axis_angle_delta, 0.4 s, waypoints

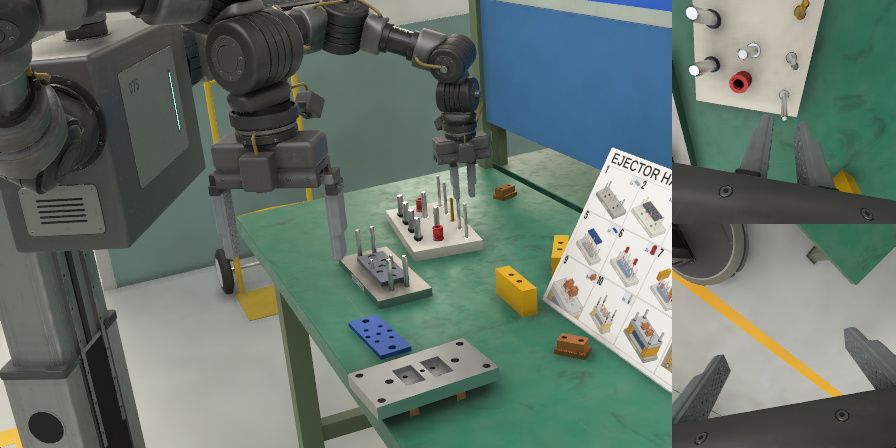R 411 -390 1221, 0 0 -100, 99 -13 0, 110. L 555 526 945, 0 0 -100, 96 28 0, 21. Base. Camera 646 -1220 1568, -19 91 -36, 98 16 -11

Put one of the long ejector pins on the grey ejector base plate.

right position: 0.0 0.0 0.0
left position: -0.1 0.1 -4.3
base: 0.0 0.0 0.0
